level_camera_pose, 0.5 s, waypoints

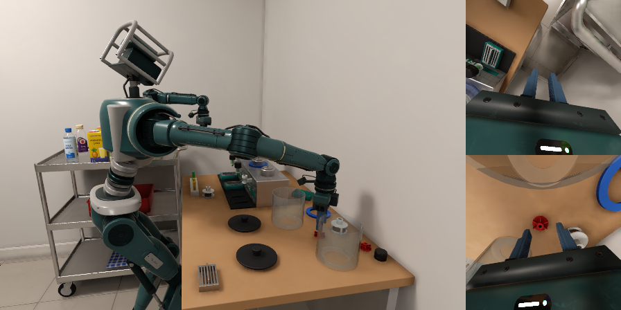R 306 457 834, 0 100 0, 49 0 87, 50. L -171 292 1551, 0 100 -1, -50 0 87, 22. Base. Camera 504, 0 25 97, 100 0 0
R576614458500600500549500587050 L457573638500600499450500587022 B500500500

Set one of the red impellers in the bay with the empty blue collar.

R575622457500600500549500587050
